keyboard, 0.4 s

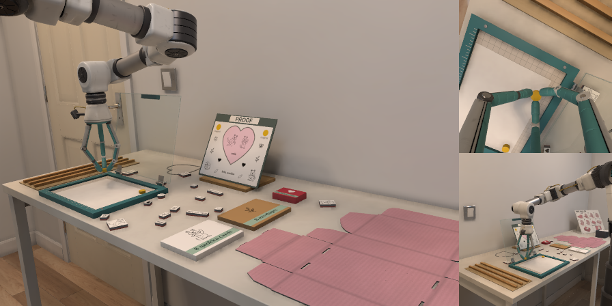R -410 336 1270, 0 100 -1, 71 0 70, 15, tips 0 -13 199, 13 7 199, -12 7 199. Base. Camera 394, -1 23 97, 100 4 0

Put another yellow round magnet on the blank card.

> a2 f10 w4 x15
